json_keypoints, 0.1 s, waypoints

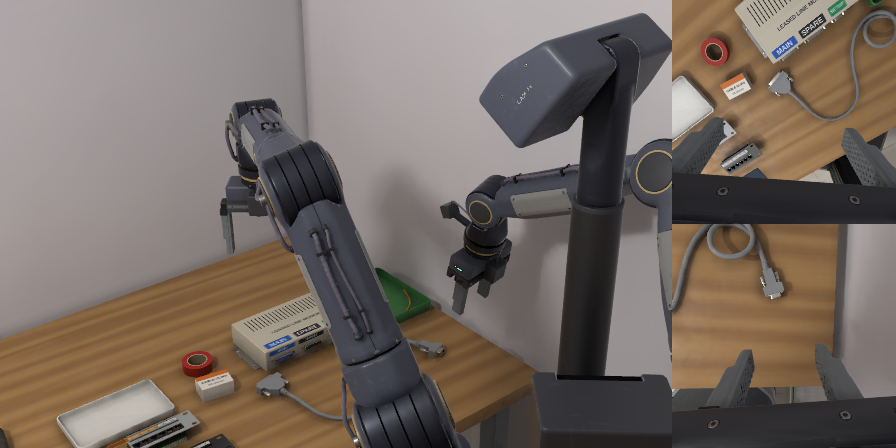R 514 92 161, 24 11 -96, 72 -69 10, 56. L 465 443 289, 0 0 -100, 0 -100 0, 110. Camera -901 182 1030, 89 9 -45, 8 -100 -4
{"right": {"points": [485.4, 78.8, 276.6, 486.4, 118.6, 157.2, 541.3, 66.4, 164.5]}, "left": {"points": [465.6, 442.9, 409.2, 465.4, 377.8, 289.3, 465.4, 507.8, 289.1]}}

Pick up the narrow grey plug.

{"right": {"points": [497.1, 108.9, 221.9, 499.7, 150.1, 102.9, 563.8, 110.8, 115.1]}, "left": {"points": [465.5, 442.8, 409.4, 465.4, 377.7, 289.5, 465.4, 507.7, 289.4]}}
